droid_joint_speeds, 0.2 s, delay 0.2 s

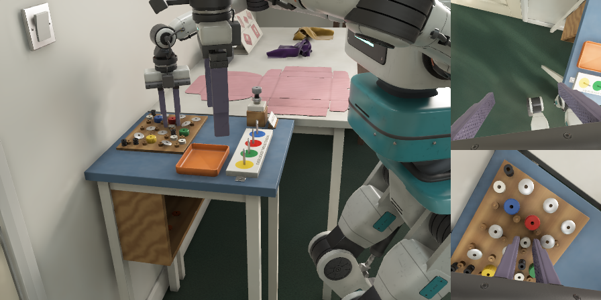R joints 100 40 -123 62 -70 71 -77, 577 -362 30, 0 0 -100, -100 -8 0, 26. L joints 118 33 -99 87 -67 98 -126, 481 166 258, 0 0 -100, 0 -100 0, 128. Torso joints 281. Base. Camera 544 917 561, -9 -89 -45, -99 12 -4

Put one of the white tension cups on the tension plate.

[-0.02, -0.01, 0.00, -0.02, 0.00, -0.01, -0.01, 0.80, 0.00, 0.00, 0.00, 0.00, 0.00, 0.00, 0.00, 0.00, 0.000, 0.000, 0.000, 0.00]
